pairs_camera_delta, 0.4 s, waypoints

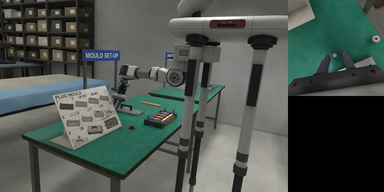R -240 97 1674, -38 91 -19, -76 -19 63, 40. Base. Camera 523, 6 -97 -22

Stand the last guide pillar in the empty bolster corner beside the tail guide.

position x=+0 y=+0 z=+0 rotation rx=+0.1 ry=+0.0 rz=+0.0 grip=-40 | base forward=+0 left=+0 turn_left=+0.0
